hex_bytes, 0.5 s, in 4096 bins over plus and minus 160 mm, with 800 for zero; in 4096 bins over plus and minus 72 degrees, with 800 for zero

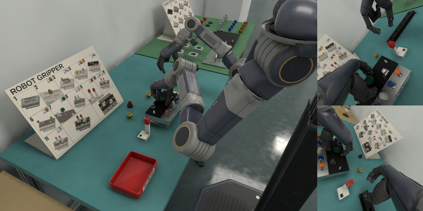R 51 565 1013, 0 100 0, -97 0 -24, 33, tips 15 23 125, 24 70 125, 6 70 126, -10 40 66, -21 39 59. L 20 615 826, -4 100 -2, 67 1 -74, 37, tips 15 -19 124, 24 -71 125, 6 -72 125, -10 -40 64, -21 -39 57. Base. Camera 701, 0 62 79, 100 -1 0

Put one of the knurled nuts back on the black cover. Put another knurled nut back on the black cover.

800800800800800800A7B8008008008008008008008008008008008008008008007E37EC6B5800800800A167FE7DC7FF800800800800800800800800800801807811800800800
